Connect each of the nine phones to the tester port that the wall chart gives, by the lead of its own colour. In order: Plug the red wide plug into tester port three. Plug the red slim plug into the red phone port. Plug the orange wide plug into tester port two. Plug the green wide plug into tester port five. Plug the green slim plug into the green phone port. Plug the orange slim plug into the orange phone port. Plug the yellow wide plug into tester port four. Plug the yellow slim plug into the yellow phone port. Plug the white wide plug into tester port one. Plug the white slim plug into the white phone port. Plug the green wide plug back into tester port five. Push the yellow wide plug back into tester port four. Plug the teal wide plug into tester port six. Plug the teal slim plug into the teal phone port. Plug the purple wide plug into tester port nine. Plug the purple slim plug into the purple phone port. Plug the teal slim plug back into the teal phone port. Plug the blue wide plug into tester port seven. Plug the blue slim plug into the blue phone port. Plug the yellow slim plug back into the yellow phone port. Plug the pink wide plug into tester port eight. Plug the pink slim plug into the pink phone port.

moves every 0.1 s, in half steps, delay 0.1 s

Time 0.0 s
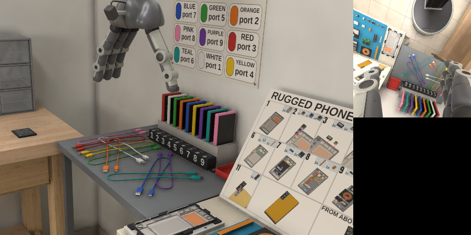C516 R482542469500600500416500554152t500408676i530590678m500590678r470590678e411411439

hold
B500500498
B500500496
B500500495
B504500497
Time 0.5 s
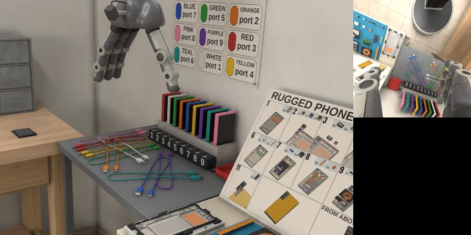C516 R483542469500600500416500555152t500408676i530590678m500590678r470590678e411411439

B515500499
B529500499
B538500498
B536500498
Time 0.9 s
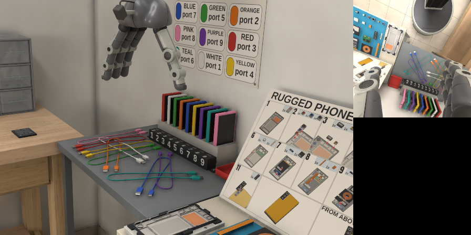C516 R488541475500600500417500555152t500408676i530590678m500590678r470590678e415411444

B524500499
hold
hold
hold
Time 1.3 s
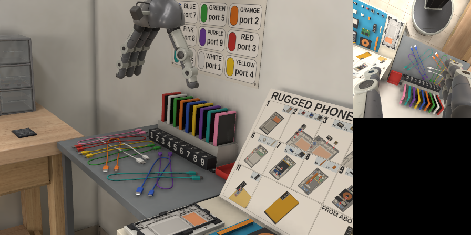C516 R493542482500600500417500556152t500408676i530590678m500590678r470590678e421411453

hold
hold
hold
hold
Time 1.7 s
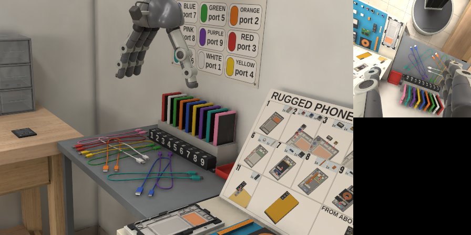C516 R493542482500600500417500556152t500408676i530590678m500590678r470590678e421411453

hold
hold
Ri500502499r500502499
Ri500509496r500509496
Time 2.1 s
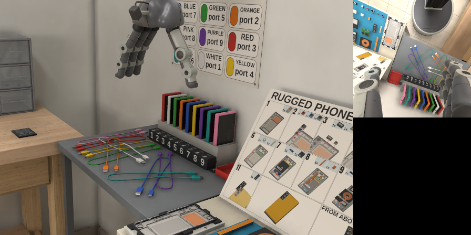C516 R493542482500600500417500556152t500408676i530590678m500590678r470590678e421411453

Ri500517491r500517491
Ri500523488r500523488
Ri500519488r500519488
Ri500516489r500516489
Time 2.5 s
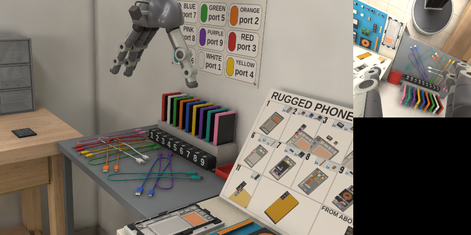C516 R493542482500600500417500556152t500407676i530612668m500590678r470612668e421411453

Ri500510491r500510491
Ri500511490r500511490
Ri500508493r500508493
R496504505500506500500t500507500i500505495m500494500r500505495
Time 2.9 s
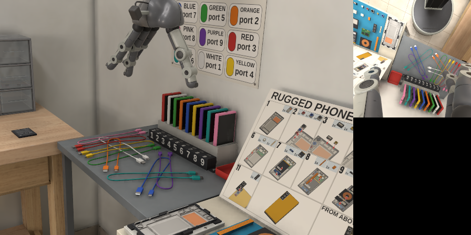C516 R493542482500600500417500556152t500407676i530620661m500590678r470620661e421411453

R487512515501518498500t500512500m500488500
R474520528503532497500t500511500m500489500
R465528538504544495500t500509499i500501499m500490499r500501499
R461532543505552494500t500507499m500490499
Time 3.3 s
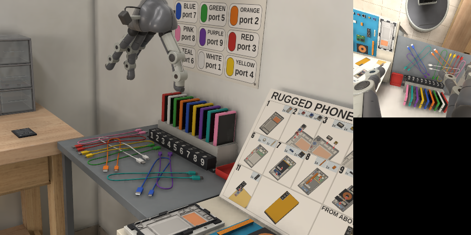C516 R489545486502600501429500570136t500419676i530624657m500578679r470624657e420411454

R459534544505554494500t500507500m500489500
R459534544507554495500t500507500m500488500
R459534544507554495500t500507500m500488500
R461532543504554495500t500508500m500488500
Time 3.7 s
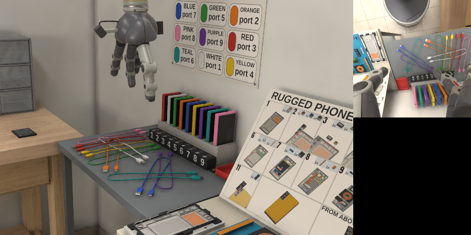C516 R480553496507600504464499593114t500427676i530625657m500564678r470625657e417412461

R462530541502552494500t500508500m500488500
R463530540501552493500t500508500m500488500
R465528538499554492500t500509500m500488495
R465528538499554492500t500509499m500488489
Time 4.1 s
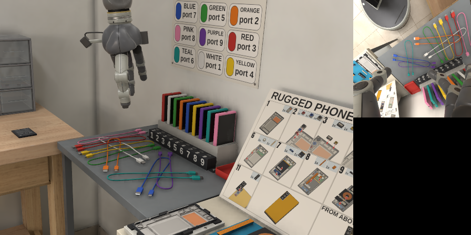C516 R472560505512599501505499600090t500435676i530625657m500549678r470625657e411414471

R466528539501554493500t500510499m500487483
R467528538501554493500t500510500m500489487e453528567
R467530538500552494500t500510499m500490493e447534571
R466530539498552493500t500512492m500490498e448538566
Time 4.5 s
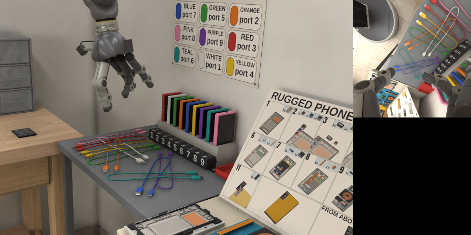C516 R465566514517598494546497589063t500446676i530625657m500533661r470625657e402419486

R466528539498554493500t500512488m500487500e448542564
R467528538497554495500t500512484
R467530538494552495500t500512488m500495500
R468530541494552495500t500509493m500497499
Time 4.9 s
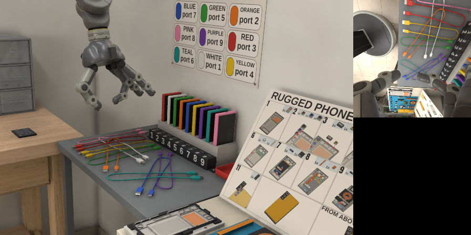C516 R457573522517597485579496562034t500462662i530625657m500520661r470625657e391429500

R468528541495554496500t500507498
R467528538495554496500t500505501
R469530536495552496500t500505501m500499500
R469530539494552498500t500507500
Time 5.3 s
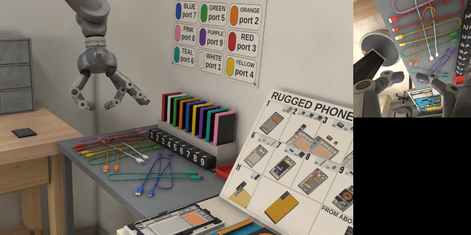C516 R450579531511596474597495524024t500471658i530625657m500518660r470625657e382442512

R469530539494554498500t500506500
R470530538493554499500t500505500
R470530538494552500500t500500499
R470530538495552503500t500502498i500497502m500495498r500498502
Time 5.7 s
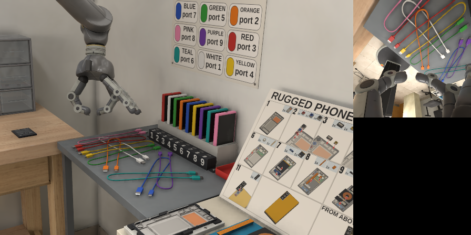C516 R442586540501594467598493483018t500477658i530625657m500518660r470625657e379456520

R470528538495554503500t500500499i500500501m500499500r500500501
R470528538495554503500t500503499i500498502m500496498r500497503
R469530536495554503500t500502501i500502499m500503501r500500499
R471530533496552502500t500502501r500501499
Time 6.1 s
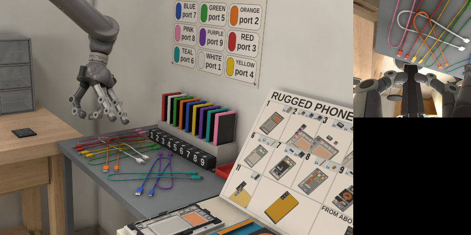C516 R435592548485592465583493444013t500478657i530623658m500515659r470622659e382468525

R477530530496546502500i500501499r500505496
R482534521497536503500
R491540511500520503500r500502498
R497536503502506501500e503530505
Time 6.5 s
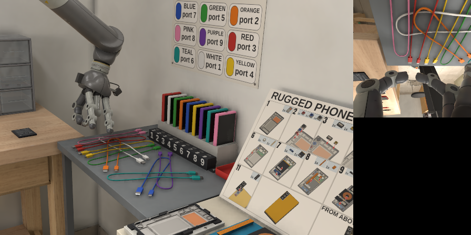C516 R430600554473591468561491421015t500479658i530624657m500518660r470625657e385477527

R500520500
hold
hold
hold
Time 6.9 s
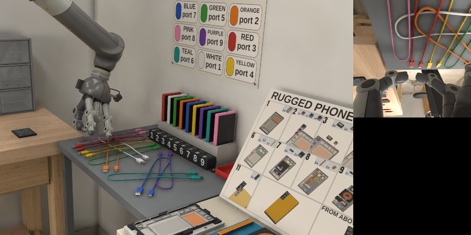C516 R430604554472591469560491421015t500479658i530625657m500518660r470625657e386481528

hold
R498522499
R498542496
R500546494501502498500
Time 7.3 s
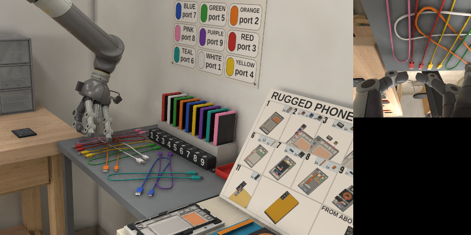C516 R430607554472591469560491421015t500479658i530625657m500518660r470625657e386483528

R500538497
R498530496
R501522498
R501512498
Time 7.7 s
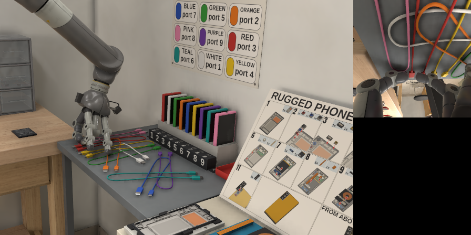C516 R429615553472591470560491420015t500479658i530625657m500518660r470625657e387488529

hold
hold
Rt500504500m500496500
Rm500495500
R503502500
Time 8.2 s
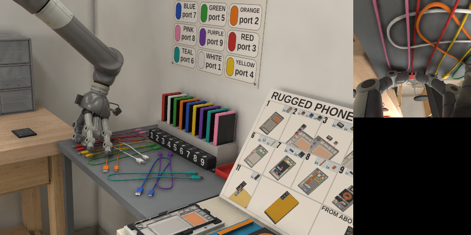C516 R429615553473591470560492420014t500480657i530625657m500518660r470625657e387489529

Rt500503501m500495500
Rt500498501m500499500
Rt500503498i500497503m500493496r500497503
Rt500508496i500493506m500486492r500493506
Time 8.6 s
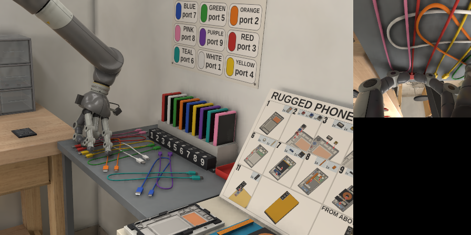C516 R430615553473591470560492420008t500483658i530625657m500514661r470625657e388489529

Rt500511494i500493506m500482489r500493506
Ri500492506r500492506
Ri500492506m500482489r500492506
Ri500492506r500492506
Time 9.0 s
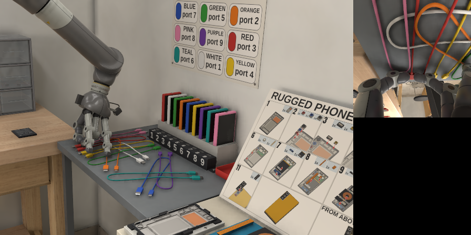C516 R430615553473591470559491420007t500483658i530620661m500513660r470617663e387489529

Ri500492506r500492505
R500500500r500492505
R500490500i500492506r500492505
R499478502m500482489r500492504
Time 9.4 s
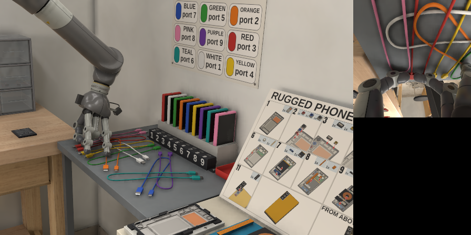C516 R430615553473591469559491420007t500483658i530618663m500513660r470607670e387489529

R500472500t500512493i500492505r500494503
R500474497i500492505r500496502
R500484500i500492505r500495502
Ri500492505
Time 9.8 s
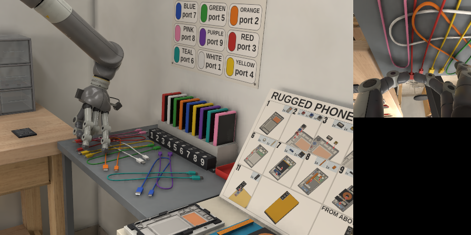C516 R430610553473591470559491420007t500483658i530608669m500513660r470599674e387485528

R500500500i500492504
hold
hold
Ri500496501e507492498
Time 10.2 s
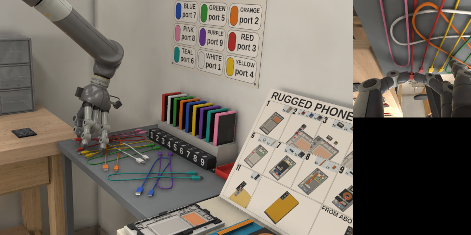C516 R430609553473591470559491420007t500483658i530598675m500513660r470595676e387484528

Re522482495
Re532476493
Re532478493
R500498500e533476492
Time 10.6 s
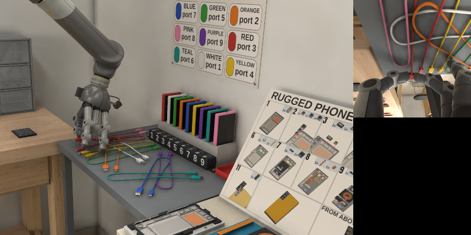C516 R430610553473591470559491420007t500483658i530594676m500513660r470595676e391481527

R500484500504500495500e516456487
R501464498509500487500e486434485
R508454499515498479500
R518458500519498474500
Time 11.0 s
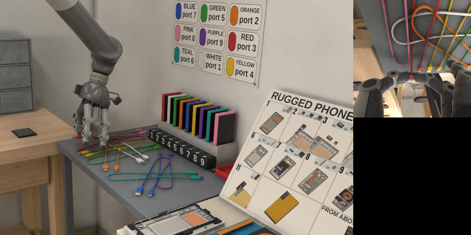C516 R430606553477593473559491420007t500483658i530594676m500513660r470595676e394472525

R533468499519498472500
R541476501519498472500
R544478501521500473500
R544480501522500471500
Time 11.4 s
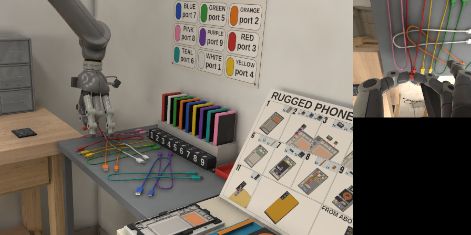C516 R437599554497599488559492420007t500483658i530594676m500513660r470595676e385458521

R544482501520498470500
R544484501520498470500
R546488502520500470500
R547488501520500470500
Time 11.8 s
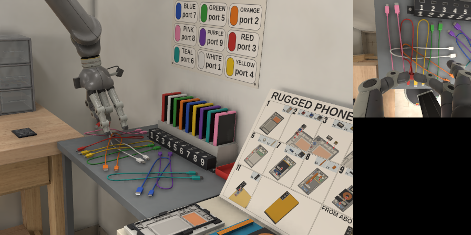C516 R447595554518598504558492419007t500483658i530594676m500513660r470595676e381451518

R545490499520498470500
R548494499520498470500
R548496499520500470500
R550494500520500470500
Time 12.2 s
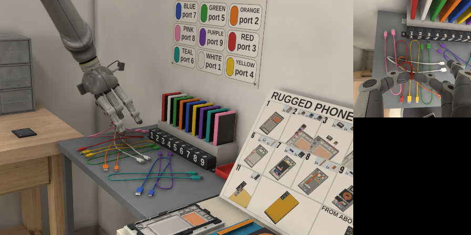C516 R458592555539590519557492418007t500483658i530594676m500513660r470595676e389445514

R547494504522498471500
R547500504522498471500
R547504504522498471500
R546506505522498471500
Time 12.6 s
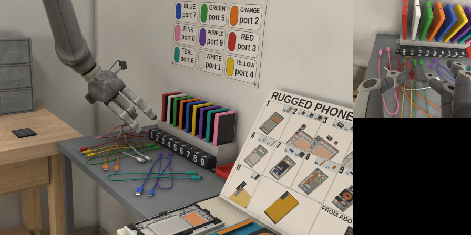C516 R470591555558575531555492417007t500483658i530594676m500513660r470595676e406446510

R543508505521498473500
R537510506519498474500
R535512509514500480500
R534514513506500490500
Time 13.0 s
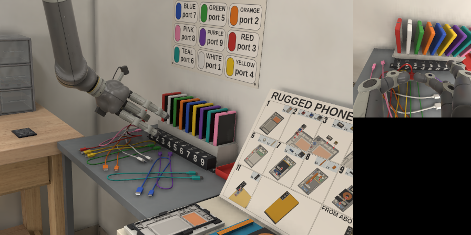C516 R480591557571556542555493417007t500483658i530594676m500513660r470595676e412456514

R531516516504500495500
R528518516504500495500
R518512513
hold
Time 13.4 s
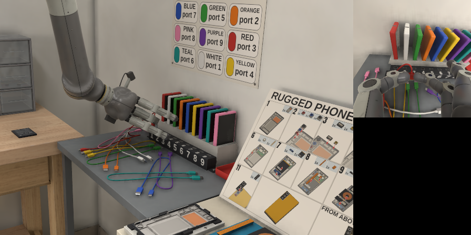C516 R487595560574550544555493417007t500483658i530594676m500513660r470595676e415464517

hold
R500500500
hold
hold
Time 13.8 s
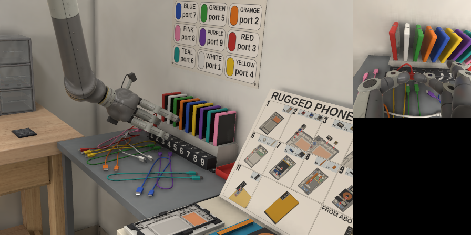C516 R488595561574550545555493417007t500483658i530594676m500513660r470595676e415465517

hold
hold
hold
hold
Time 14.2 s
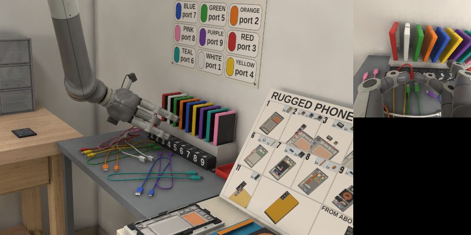C516 R488595561574550545555493417007t500483658i530594676m500513660r470595676e415465517

hold
hold
hold
R511502502500498494500
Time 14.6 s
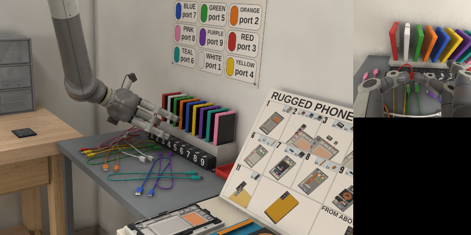C516 R488595561574550545555493417007t500483658i530594676m500513660r470595676e415465517

R523506504502498489500
R527508505502498486500
R529506506502498486500
R525508505501498490500
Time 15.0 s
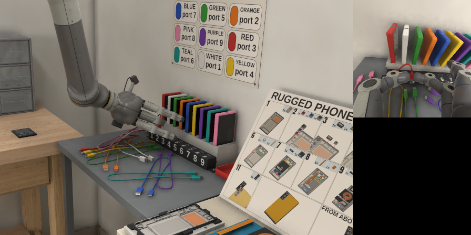C516 R492596562577544546555490417007t500483658i530594676m500513660r470595676e416470519

R519510506501498493500
R515512507501498493500
R513512509
hold
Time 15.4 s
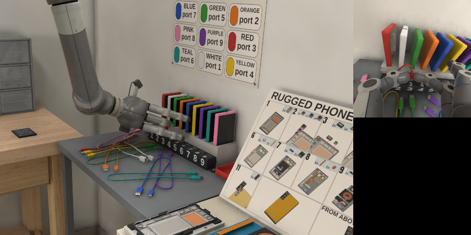C516 R497598563579539547556486418007t500483658i530594676m500513660r470595676e417476520

R503500500
hold
R500500500
hold
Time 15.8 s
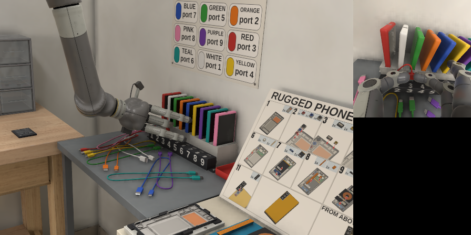C516 R498599564579538547556486418007t500483658i530595676m500513660r470595676e417478520

hold
hold
hold
hold
